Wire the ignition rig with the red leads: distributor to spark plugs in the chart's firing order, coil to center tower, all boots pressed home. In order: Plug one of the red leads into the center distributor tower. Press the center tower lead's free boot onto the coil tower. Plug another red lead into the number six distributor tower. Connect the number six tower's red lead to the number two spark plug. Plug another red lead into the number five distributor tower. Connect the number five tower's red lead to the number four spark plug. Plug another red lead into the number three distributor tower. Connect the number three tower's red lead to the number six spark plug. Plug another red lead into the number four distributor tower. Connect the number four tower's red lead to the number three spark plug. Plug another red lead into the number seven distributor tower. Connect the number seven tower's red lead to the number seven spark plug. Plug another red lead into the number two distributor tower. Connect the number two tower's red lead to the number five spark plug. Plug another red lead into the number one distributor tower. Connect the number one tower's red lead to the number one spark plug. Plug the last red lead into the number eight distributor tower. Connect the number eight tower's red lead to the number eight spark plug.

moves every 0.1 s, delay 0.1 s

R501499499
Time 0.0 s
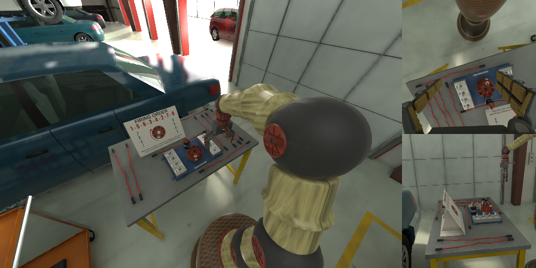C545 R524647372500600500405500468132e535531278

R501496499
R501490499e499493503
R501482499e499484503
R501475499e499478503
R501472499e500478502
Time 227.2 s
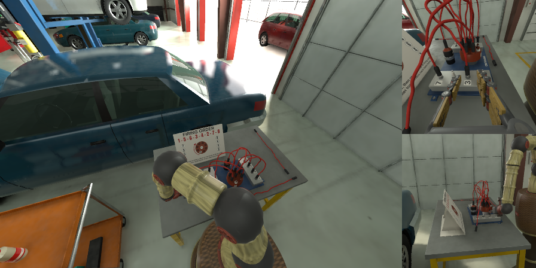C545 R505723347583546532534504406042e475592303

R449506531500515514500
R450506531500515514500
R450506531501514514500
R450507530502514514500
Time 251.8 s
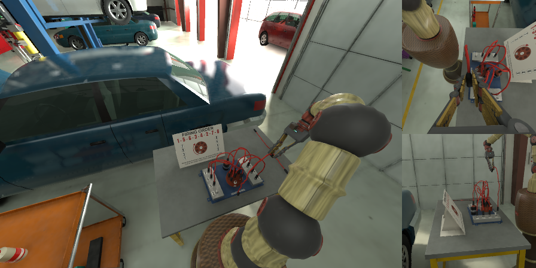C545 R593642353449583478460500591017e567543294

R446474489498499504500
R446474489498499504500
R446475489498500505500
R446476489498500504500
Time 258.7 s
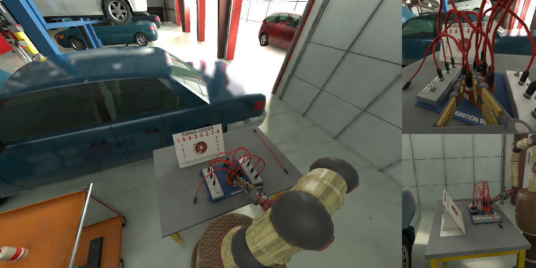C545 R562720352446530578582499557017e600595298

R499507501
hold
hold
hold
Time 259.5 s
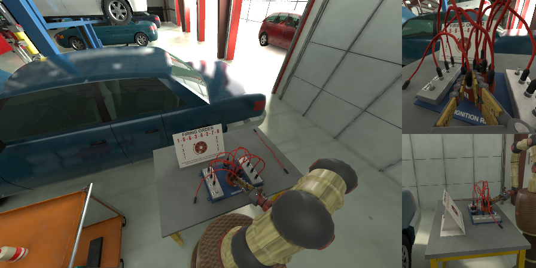C545 R562721352446530579582499557017e600596298

hold
R500498498
R500499498500500500510
R500499498500500500508
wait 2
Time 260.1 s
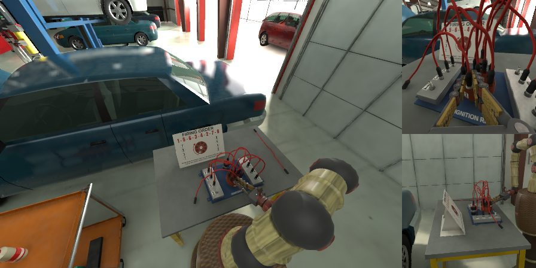C545 R562721351446531578582499557017e600595297

hold
hold
hold
R500498497
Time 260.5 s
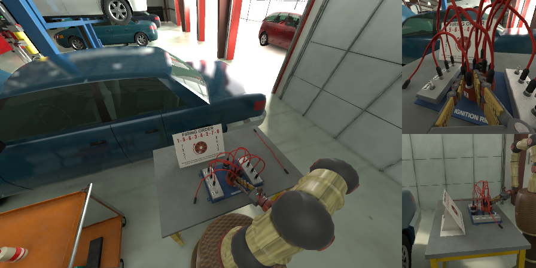C545 R562721351446531578582499557025e600595297

R502497494
R506494490
R509491485500499500500
R511485478499495499500
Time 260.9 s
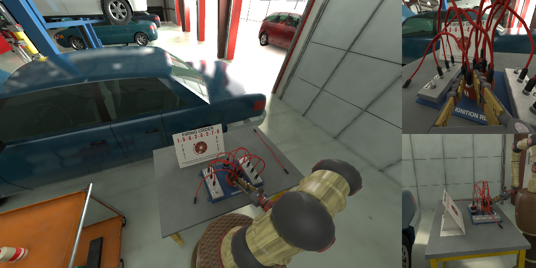C545 R564720349446531578582499557025e601594295

R511479473499489498500
R509472468498483497500e494469478
R506468466497477496517e488466482
R502466467497472495500
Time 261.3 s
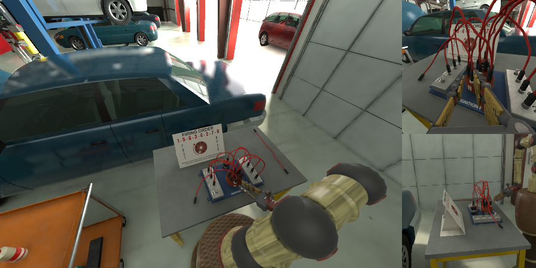C545 R567713339438533571575498567025e601586287

R498465470497468495500
R493468475497466494500
R489469480498466494500
R485470484499466494500
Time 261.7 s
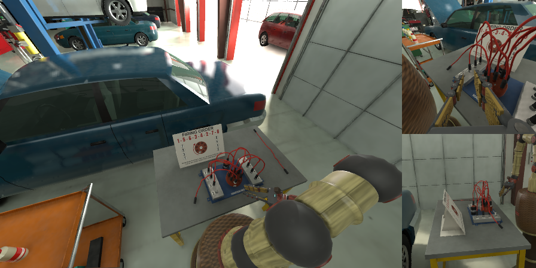C545 R567700328418542540542497590031e594572286

R483470484500465494500
R483471484500465494500
R483471484501466495500
R483471484502466495500
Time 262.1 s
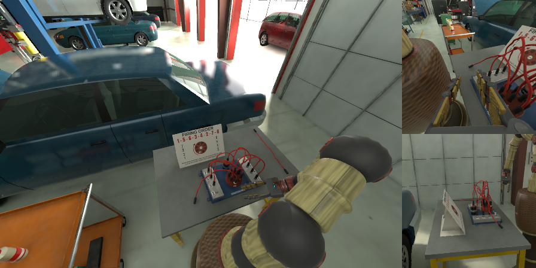C545 R561689321413550500497496600042e582562292

R483471485503466495500
R481474486503466495500
R478478487503466496500
R476485490504467497500
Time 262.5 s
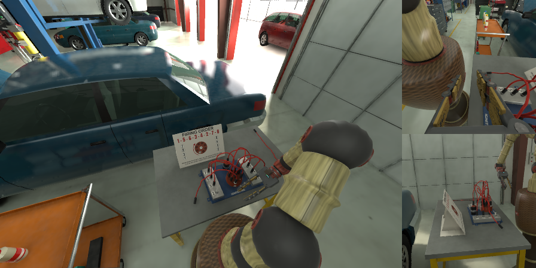C545 R554679316426557464452495588042e567553294

R474490493504467498500
R472496495504467499500
R470500497504467499500
R469503497504467500500
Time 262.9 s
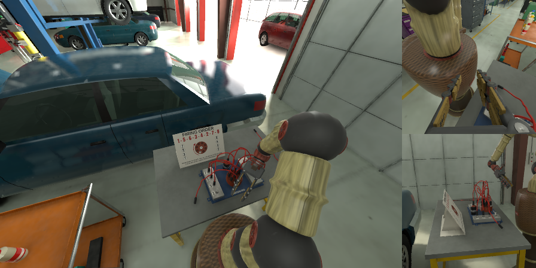C545 R545675313453563438418494556042e553549296

R469503498504468500500
R469503497505468501500
R469502497505468501500
R470502496504468502500
